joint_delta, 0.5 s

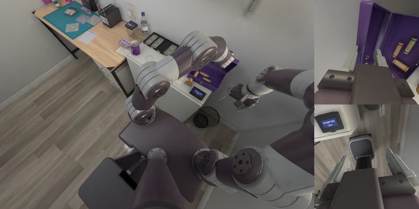R joints -9 8 13 112 0 47 9, 389 -140 226, 0 0 -100, 0 -100 0, 94. L joints -22 25 37 67 -88 19 13, 660 30 215, 79 4 -62, -62 -3 -79, 44. Torso joints 693. Camera -14 34 743, 28 23 -93, 62 -78 0

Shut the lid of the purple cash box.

R500500500500499499501500 L466364739474336530700503
